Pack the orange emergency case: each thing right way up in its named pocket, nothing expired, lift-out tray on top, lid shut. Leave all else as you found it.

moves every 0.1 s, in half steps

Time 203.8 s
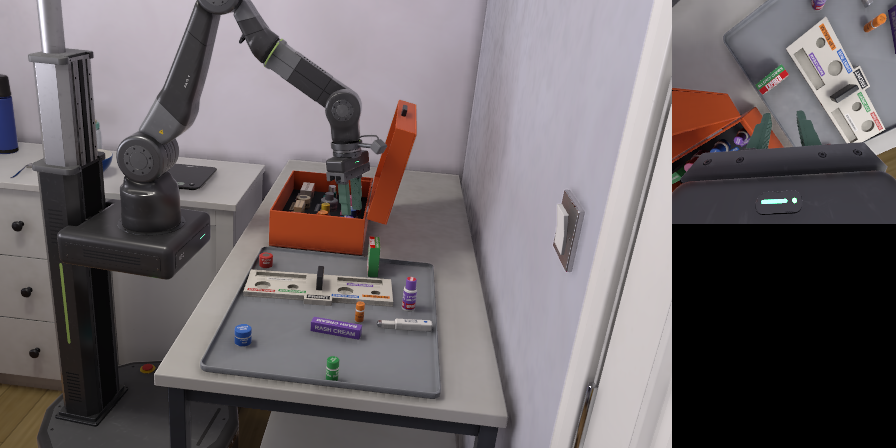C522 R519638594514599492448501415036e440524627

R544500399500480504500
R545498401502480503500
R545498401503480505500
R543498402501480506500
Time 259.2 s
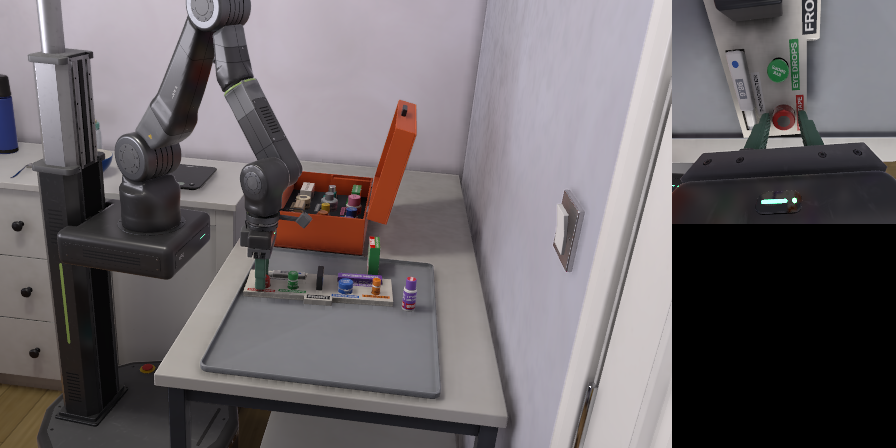C522 R471668563500600500497500400038e442530601

hold
hold
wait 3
R499478503
R499458503500496500496
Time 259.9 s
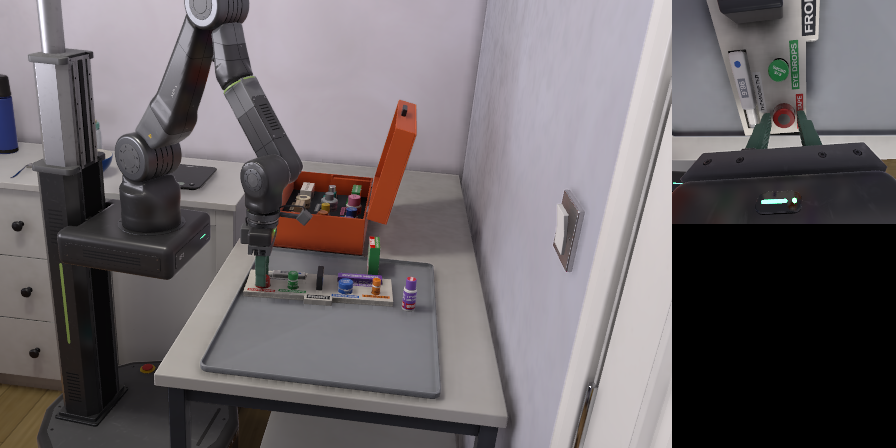C522 R471665563500600500497500400037e440529602

R498454501499484498500
R501462502500472500500
R505468501500466500500
R508474502500462500500
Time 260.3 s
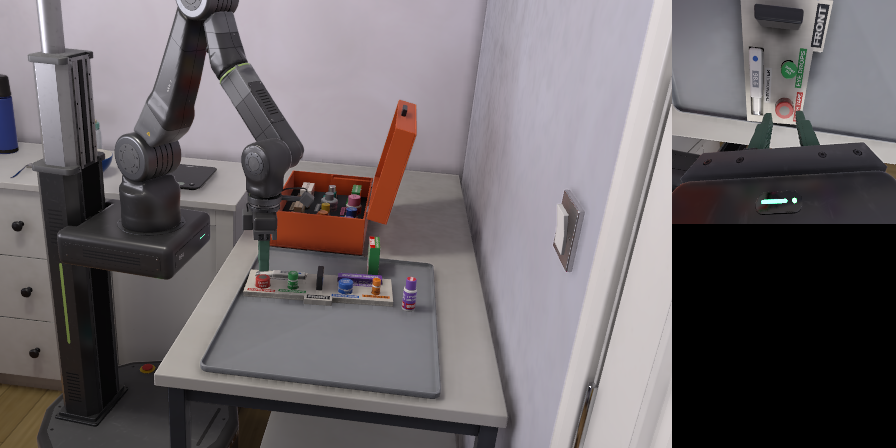C522 R471657563500600500518500402033e435526606

R511476503500460500500
R515478503500462500500
R518480504500462500500
R521482504500462500500
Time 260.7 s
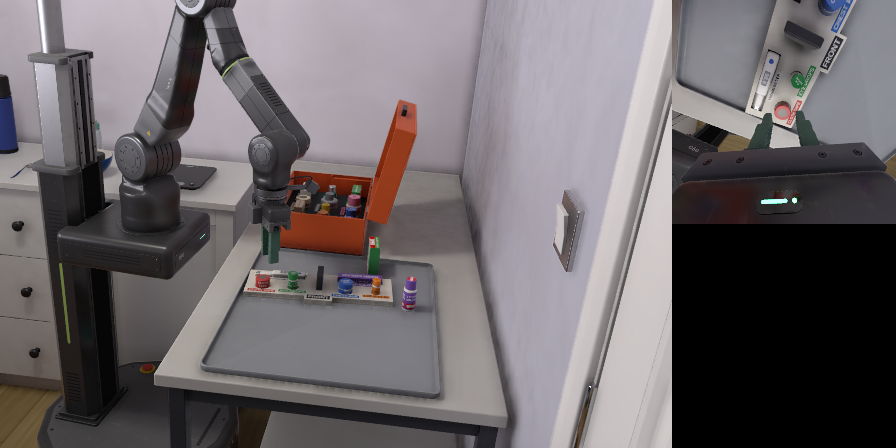C522 R475653564500600500546500411033e434525608

R525486504499460498500
R528488505500460500500
R532490505500462500500
R535494505500462500500
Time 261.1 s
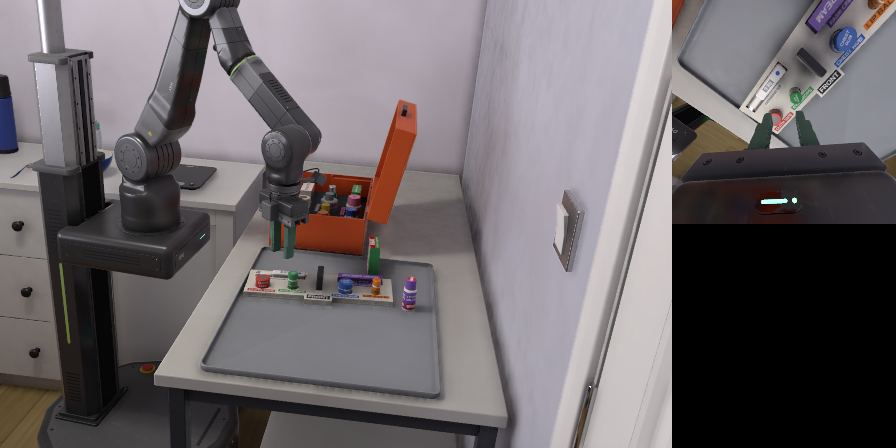C522 R482651564500600500570500428033e435525609

R542496506500462500500
R548498507499462498500
R551500508499462498500
R548502507500462500500
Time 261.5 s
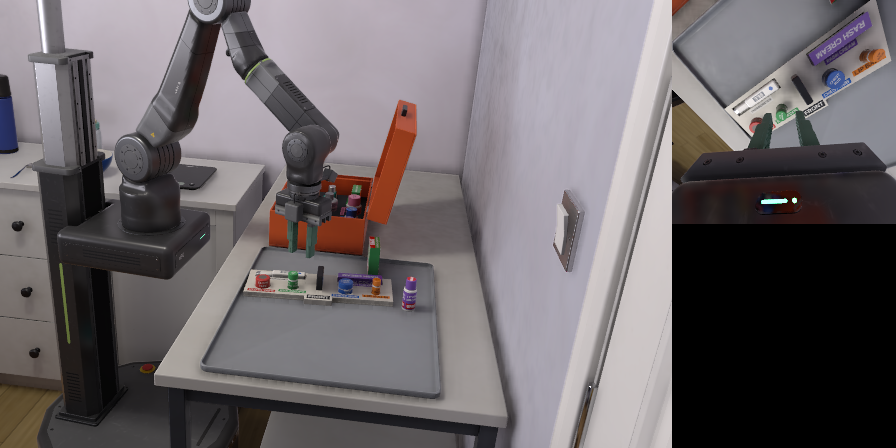C522 R492651566500600500587500451033e441528609

R542502506500462500500
R535504505499462498500
R525506504499462498500
R518506504500462500500
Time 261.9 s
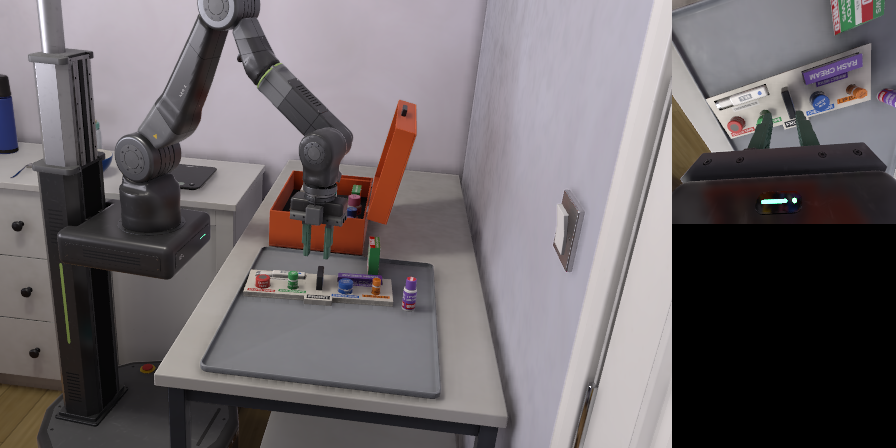C522 R500652566500600500598500478033e446530609

R511506503500466500500
R506508503500472500500
R503512501499482498500
R501514502499490498500
